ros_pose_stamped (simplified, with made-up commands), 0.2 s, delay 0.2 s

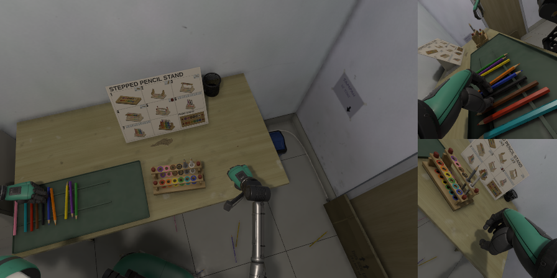R 607 -219 899, 10 -7 -99, 62 78 1, 24, tips 15 27 124, 21 66 125, 4 66 126, -13 67 122, -28 69 110. L 261 533 777, 6 -21 -98, -60 78 -20, 9, tips 15 -35 125, 23 -59 125, 6 -59 125, -10 -40 66, -22 -39 60. Base. Camera 271 -228 1937, 41 16 -90, 37 -93 1
right_pose: {position: {x: 0.6070, y: -0.2190, z: 0.8994}, orientation: {x: 0.329, y: 0.942, z: -0.016, w: 0.058}}
right_gripper: {position: 0.0238}
right_thumb: {thumb_x: 0.0153, thumb_y: 0.0274, thumb_z: 0.1243}
right_index: {index_x: 0.0211, index_y: 0.0663, index_z: 0.1254}
right_middle: {middle_x: 0.0040, middle_y: 0.0661, middle_z: 0.1255}
right_ring: {ring_x: -0.0126, ring_y: 0.0666, ring_z: 0.1217}
right_little: {little_x: -0.0281, little_y: 0.0687, little_z: 0.1096}
left_pose: {position: {x: 0.2606, y: 0.5325, z: 0.7773}, orientation: {x: 0.316, y: -0.942, z: 0.110, w: 0.006}}
left_gripper: {position: 0.0091}
left_thumb: {thumb_x: 0.0150, thumb_y: -0.0347, thumb_z: 0.1246}
left_index: {index_x: 0.0233, index_y: -0.0587, index_z: 0.1248}
left_middle: {middle_x: 0.0063, middle_y: -0.0590, middle_z: 0.1252}
left_ring: {ring_x: -0.0101, ring_y: -0.0402, ring_z: 0.0662}
left_little: {little_x: -0.0216, little_y: -0.0391, little_z: 0.0595}
base: {forward: 0.0000, left: 0.0000, turn_left: 0.000}

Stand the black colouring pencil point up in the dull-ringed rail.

right_pose: {position: {x: 0.6068, y: -0.2191, z: 0.8995}, orientation: {x: 0.329, y: 0.942, z: -0.016, w: 0.058}}
right_gripper: {position: 0.0240}
right_thumb: {thumb_x: 0.0156, thumb_y: 0.0275, thumb_z: 0.1242}
right_index: {index_x: 0.0212, index_y: 0.0664, index_z: 0.1254}
right_ring: {ring_x: -0.0125, ring_y: 0.0658, ring_z: 0.1218}
right_little: {little_x: -0.0280, little_y: 0.0688, little_z: 0.1096}
left_pose: {position: {x: 0.2605, y: 0.5324, z: 0.7706}, orientation: {x: 0.316, y: -0.942, z: 0.110, w: 0.006}}
left_gripper: {position: 0.0113}
left_thumb: {thumb_x: 0.0150, thumb_y: -0.0337, thumb_z: 0.1241}
left_index: {index_x: 0.0233, index_y: -0.0598, index_z: 0.1248}
left_middle: {middle_x: 0.0063, middle_y: -0.0599, middle_z: 0.1251}
left_ring: {ring_x: -0.0102, ring_y: -0.0404, ring_z: 0.0657}
left_little: {little_x: -0.0214, little_y: -0.0391, little_z: 0.0595}
